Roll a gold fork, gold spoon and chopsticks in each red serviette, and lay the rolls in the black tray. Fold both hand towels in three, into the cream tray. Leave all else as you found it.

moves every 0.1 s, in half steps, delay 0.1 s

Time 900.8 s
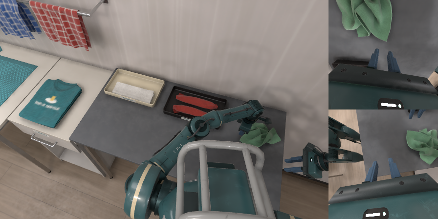C557 R621732327446582519532500595030e657686242 L591758381500600500452500412025e524690350

hold
hold
L504508499501500497503
L509518494504498494504
L512524493506498493500
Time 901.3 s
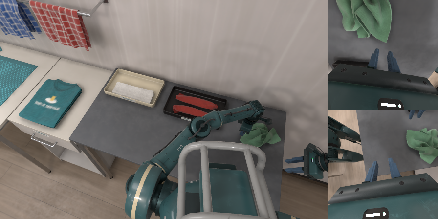C557 R621732327446582519532500595030e657686242 L592759380501600501453501412029e523691350

L512526493507498491500
L512528493507498491500
L510530494505498491500
L509528494504498494500
L505526496
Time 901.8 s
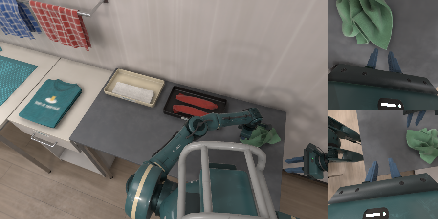C557 R622732327446582519532500595030e658686242 L595767378509599507455510411029e521694352

L504526499501500497500
L502524499
L500524500
L500524500
L500522500
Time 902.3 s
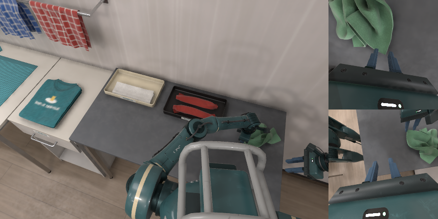C557 R622732327446582519532500595030e658686242 L596774378510599507455511411029e522698351

L500522500
L500522500
L500520500
L500516500
L501512502
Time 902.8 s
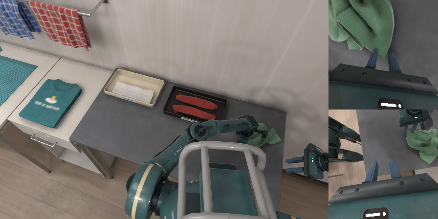C557 R622732327446582519532500595030e658686242 L596779378510599507455511411029e523701349

hold
hold
hold
L501500502500500500492
L501500504
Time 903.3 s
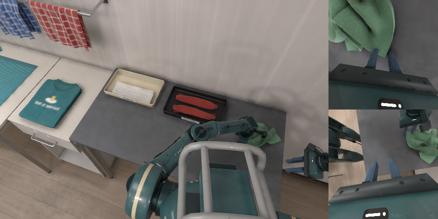C557 R622732327446582519532500595030e658686242 L596781378510599507455511411028e524703348

L503500503500500500492
L504500505500500500492
L503500507500500500493
L502500506500500500495
L502500506500500500497
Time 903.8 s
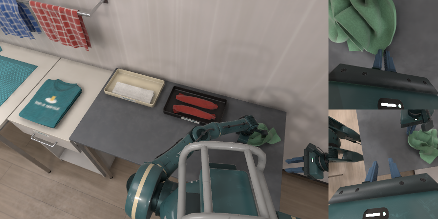C557 R622732327446582518532500595030e658686242 L597781380510599507455511411005e525704346

L502500506
hold
hold
hold
L500500500500500500497
L501500502
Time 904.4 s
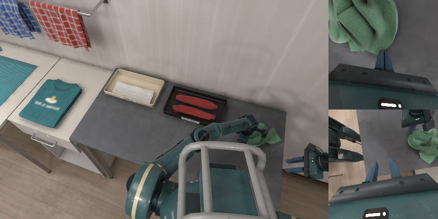C557 R622732327446582518532500595030e658686242 L597781380510599507455511411000e527704345

hold
hold
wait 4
L500494500
L499486498499500498500
L499480498
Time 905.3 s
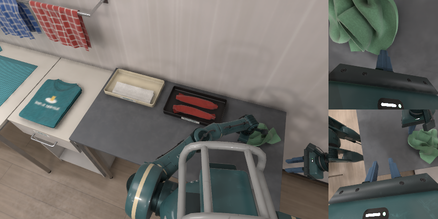C557 R622732327446582518532500595030e658686242 L597780380510599507455511411000e527704345

L499478498499500496500
L499478496
L499482498499500498514
L499486498499500498508
L499488498497500499515
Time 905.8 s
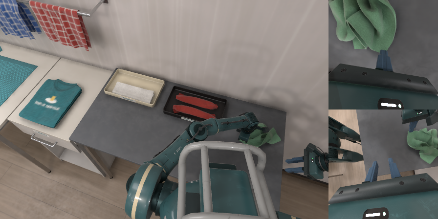C557 R621732327446582519532500595030e658686242 L597775380513599507455512411001e523700350

L499488498496500500500
L499490496496502500520
L499492498
L499494498497500499500
hold
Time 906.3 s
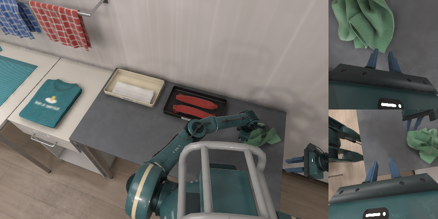C557 R622732327446582519532500595030e658686242 L597772379513599504455510411028e521698351

hold
L500500500
hold
L500502500500502500500
L498510501500510500500
L498520501500518500500
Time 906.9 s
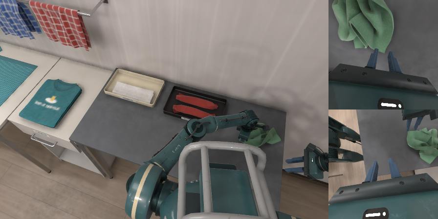C557 R622732327446582519532500595030e658686242 L597772379514599503454509412028e521698352

L496524501499518498500
L498526501499514498500
L499524503500508500500
L500520500
L500516500
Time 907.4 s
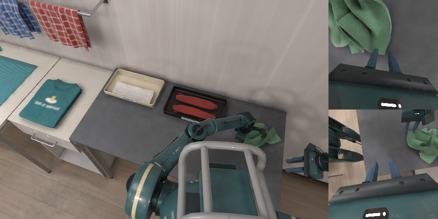C557 R622732327446582519532500595030e658686242 L596779379515599500443509418028e522703350

L500514500
L500514500
L500512500
hold
hold
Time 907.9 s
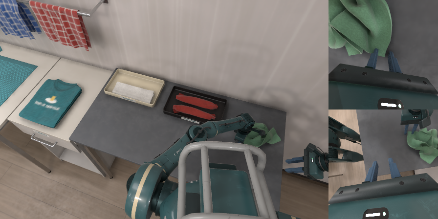C557 R621732327446582519532500595030e658686242 L596781379515599501443509418029e523705348

hold
L501504502500500500492
L503504503
L504504505
L503502503500500500492
L504502505
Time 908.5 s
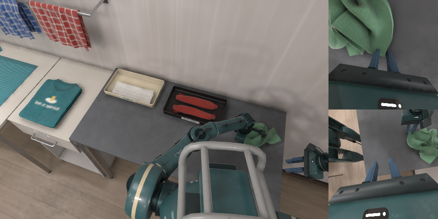C557 R621732327446582519532500595030e658686242 L597781380514599501443509418017e524706347

L503504503500500500494
L501504502
L500504500500500500497
hold
L499506503498500501497
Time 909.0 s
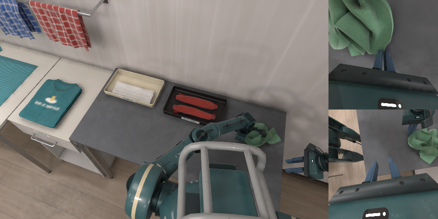C557 R621732327446582519532500595030e658686242 L597781380515599501443509418007e526706345

hold
hold
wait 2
L498502501
L497496499
L495490498
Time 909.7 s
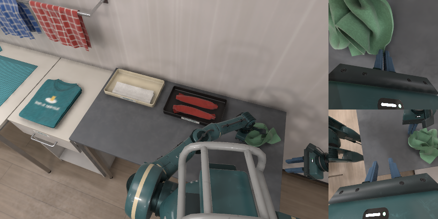C557 R621732327446582519532500595030e658686242 L597780381515599500443509418004e526705345

L493484498e479478523
L495480498500500500492
L497478497
L494478496
L495480498
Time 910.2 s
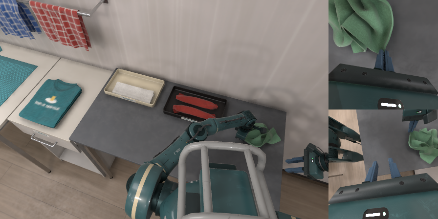C557 R622732327446582518532500595030e658686242 L596776380514599500443509418003e522701350

L497484497
L499486498
hold
L498498501
hold
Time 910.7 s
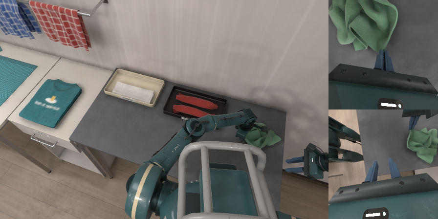C557 R622732327446582519532500595030e658686242 L595772379514599500443509418003e520698353

hold
L493484498499498498500
L486468497497494499500
L480456499496494500500
L478454498496494500500
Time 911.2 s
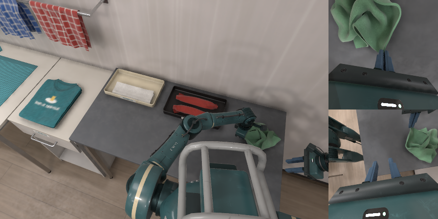C557 R621732327446582518532500595030e658686242 L593767379515599500445508417003e515694357

L476448499496494500500
L475446497494494500500e469462521
L473444498494494500500e472460517
L473442498496494500500
L473440496496494500500
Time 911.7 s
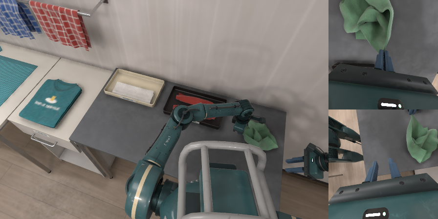C557 R622732327446582519532500595030e658686242 L587754379516599497449505414003e507686361

L471440496496494500500
L471442496496494500500
L471442496498494501500
L470442495498494501500e465460505
R498498501501500502500 L467442493497496499500
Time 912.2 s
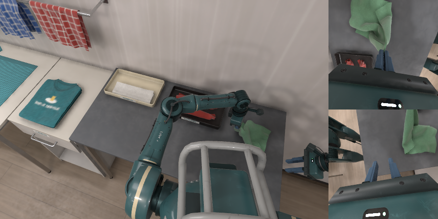C557 R622732327446582518532500595030e658686242 L579738378516599495454503411003e497677365

R495498504502500506500 L465440494497496499500
R493496505503500507500 L463438493497494499500
R491496506503500507500 L460438492
R490494508504500509500 L460438492498496501500e460464496
R490494508504500509500 L460438492498496501500e461464494
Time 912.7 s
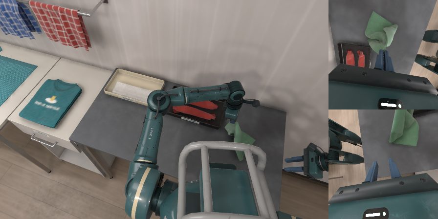C557 R620731328442579520532500595030e658686242 L570721376518598494458502409003e486667366

R490492508504500511500 L460438490498496501500e461468494
R487492510505500513500 L460440490497496499500e461472494
R487492510504500511500 L460440490497496499500
R487492510504500511500 L460442492
R487492510503500512500 L465446492500496500500
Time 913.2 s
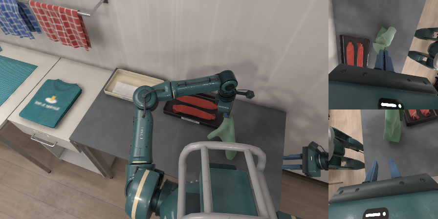C557 R616729331433571523532499595030e658686243 L557703373519598493462501408003e473658363

R487492510503500512500 L467448492499496498500
R487492510504500511500 L468452491497498499500
R485490510504500511500 L469456493497498499500
R485490510504500509500 L474456493e476480488
R483490511504500509500 L472458494499498498500
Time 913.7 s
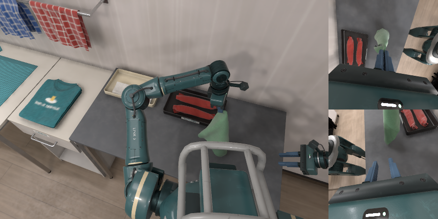C557 R613727333427563525532500595030e658686244 L549690371520598493464501407003e466654361

R482488509504500509500 L473458491499496498500
R480486510504500511500 L473460491
R479486512504502511500 L476460492497498499500
R481488512504502509500 L476464494497498497500
R481488512504500509500 L476466494
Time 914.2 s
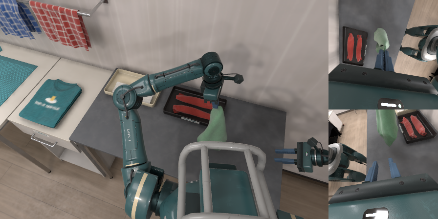C557 R607723336421554528533499595030e658686247 L541678369522597492466500406003e459650358

R482488509504498509500 L478468494499500498500
R484488508503500507500 L483472494499498498500e485488489
R488490509502502506500 L485476495
R490492506502500506500 L488480496499498498500
L493488498
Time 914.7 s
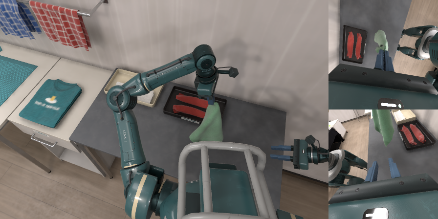C557 R603720339417548529533499595030e658686248 L537671368524597492467500406003e456648356

R498498501
R500500500
hold
hold
hold
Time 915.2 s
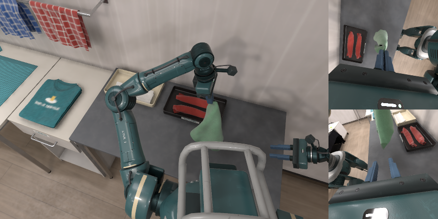C557 R602719339416547529532499595030e658686249 L536669368525597492467500405003e456648356

hold
hold
hold
hold
hold
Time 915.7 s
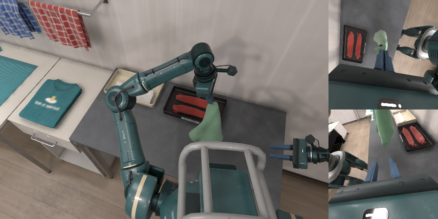C557 R602720339416547529532499595030e658686249 L536669368524597492467500405003e456648356

hold
hold
hold
hold
hold
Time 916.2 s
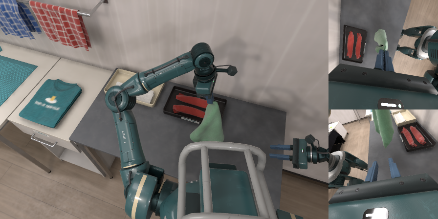C557 R602720339416547529532499595030e658686249 L536669368524597492467500405003e456648356

hold
hold
hold
hold
hold
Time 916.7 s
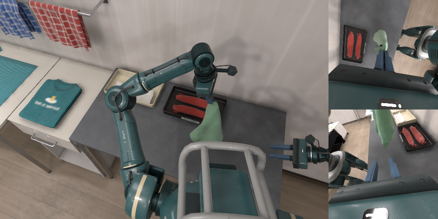C557 R602720339416547529532499595030e658686249 L536669368524597492467500405003e456648356

hold
hold
hold
hold
hold
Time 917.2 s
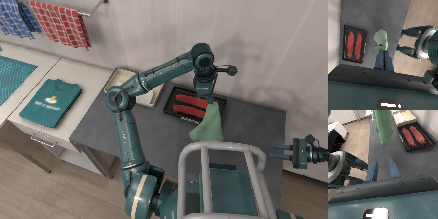C557 R602720339416547529532499595030e658686249 L536669368524597492467500405003e456648356

hold
hold
hold
hold
hold
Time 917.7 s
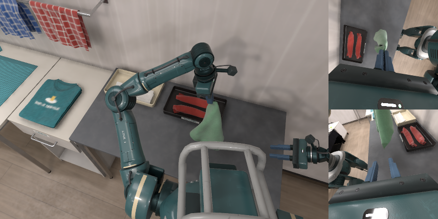C557 R602720339416547529532499595030e658686249 L536669368524597492467500405003e456648356

hold
hold
hold
hold
hold
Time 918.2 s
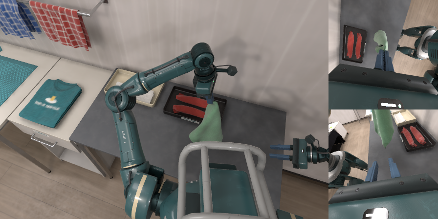C557 R602720339416547529532499595030e658686249 L536669368524597492467500405003e456648356

hold
hold
hold
hold
hold
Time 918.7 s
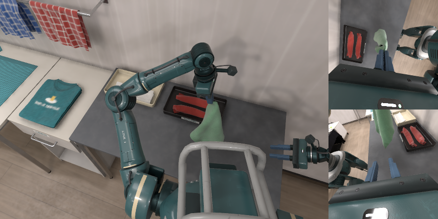C557 R602720339416547529532499595030e658686249 L536669368524597492467500405003e456648356

hold
hold
hold
hold
hold
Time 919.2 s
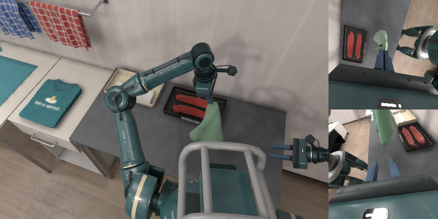C557 R602720339416547529532499595030e658686249 L536669368524597492467500405003e456648356

hold
hold
hold
hold
hold
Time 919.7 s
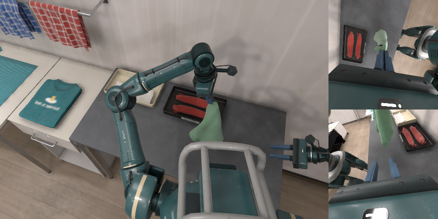C557 R602720339416547529532499595030e658686249 L536669368524597492467500405003e456648356

hold
hold
hold
hold
hold
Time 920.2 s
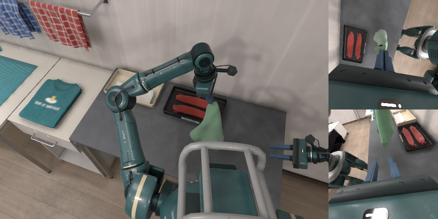C557 R602720339416547529532499595030e658686249 L536669368524597492467500405003e456648356

hold
hold
hold
hold
hold
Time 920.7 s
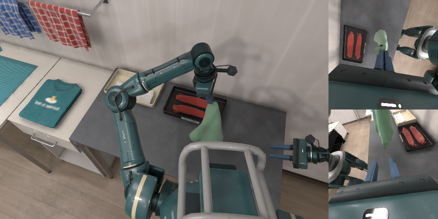C557 R602720339416547529532499595030e658686249 L536669368524597492467500405003e456648356

hold
hold
L500500500498498501500
L500500500496486501500
L500500500494474502500
